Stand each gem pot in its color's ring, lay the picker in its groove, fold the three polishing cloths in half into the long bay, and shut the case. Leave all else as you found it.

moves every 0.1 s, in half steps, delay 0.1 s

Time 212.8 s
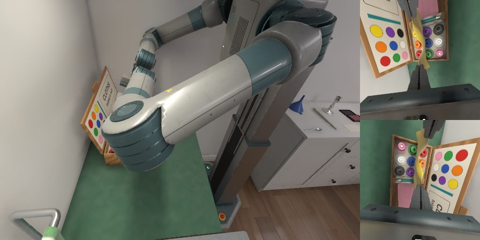C540 R449637424465593495407464487003e474578511 L455637382466594496593534513002e491555305

R502500502
hold
hold
R501500496498500502500 L501498494499500504500
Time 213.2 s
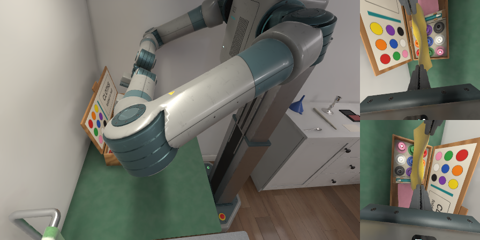C540 R449637424465593495407464487003e474578512 L455637381465594496593535513002e492555303

R499498488499500506500 L499498486497500507500
R497500478498500511500 L497500476497500513500
R494498471499500515500 L495500468497500515500
R494500464497500517500 L496502462497500517500
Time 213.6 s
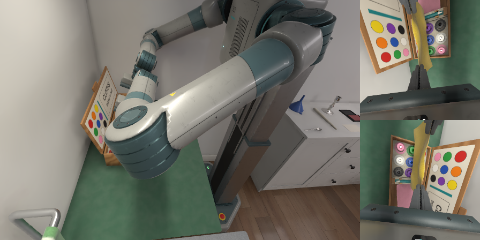C540 R449638422462592494408462488003e474578511 L454637379462592494591539512002e493555302

R494498464498500519500 L496500460497500517500
R496498470497500517500 L497500466497500515500
R497498478499500513500 L499500476497502513500
R497498488
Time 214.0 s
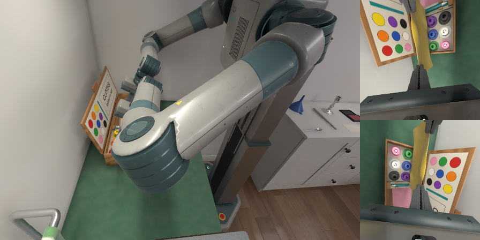C540 R448638416454589493412453488003e474581506 L454638373454589493588546512002e497556297

L501498494
L500498498
hold
hold
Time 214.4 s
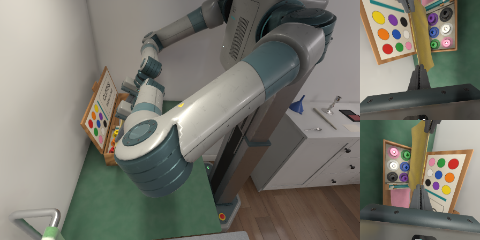C540 R447638415452588493413452488003e474581504 L453638372452587493587549511002e498557296

hold
R504498499
L504498499
hold
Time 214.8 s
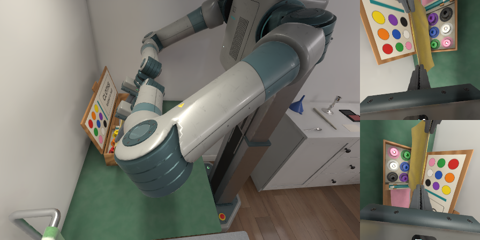C540 R448638415452588493413452488003e474581504 L453638372452587493587549511002e498557296

hold
L502498500
hold
hold
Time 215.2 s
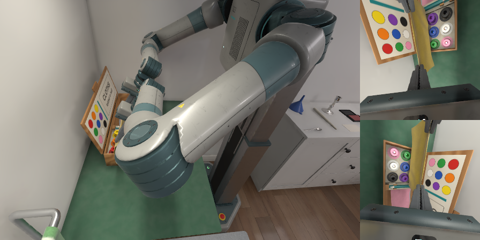C540 R448638415452588493413452488003e474581504 L453638371452587493587549511002e498557296

hold
R502498500e520530498
Re544560497
Re565586490
